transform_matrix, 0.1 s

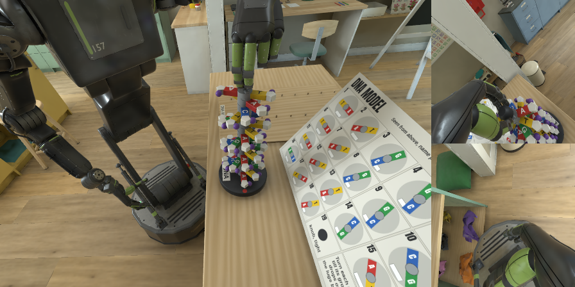R 121 -144 545, 10 87 -48, 43 -47 -77, 96, tips 15 -12 123, 21 106 124, 4 106 125, -13 107 122, -28 104 102. L 491 80 1126, 1 1 -100, -57 82 0, 20, tips 17 -30 124, 23 -66 125, 6 -65 125, -10 -43 56, -22 -42 51. Base. Camera 713 -194 1307, -54 45 -71, 69 71 -8
right matrix: 0.898 0.428 0.101 0.121 0.127 -0.473 0.872 -0.144 0.421 -0.770 -0.480 0.545; gripper: 0.096; thumb: 0.015 -0.012 0.123; index: 0.021 0.106 0.124; middle: 0.004 0.106 0.125; ring: -0.013 0.107 0.122; little: -0.028 0.104 0.102
left matrix: -0.823 -0.568 0.009 0.491 -0.568 0.823 0.005 0.080 -0.010 -0.001 -1.000 1.126; gripper: 0.020; thumb: 0.017 -0.030 0.124; index: 0.023 -0.066 0.125; middle: 0.006 -0.065 0.125; ring: -0.010 -0.043 0.056; little: -0.022 -0.042 0.051
base: 0.000 0.000 0.000

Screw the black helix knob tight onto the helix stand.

right matrix: 0.898 0.429 0.102 0.121 0.128 -0.474 0.871 -0.144 0.422 -0.769 -0.480 0.545
left matrix: -0.983 -0.184 0.010 0.491 -0.184 0.983 0.001 0.080 -0.010 -0.001 -1.000 1.124; gripper: 0.005; thumb: 0.016 -0.042 0.120; index: 0.022 -0.058 0.123; middle: 0.006 -0.059 0.123; little: -0.021 -0.041 0.051
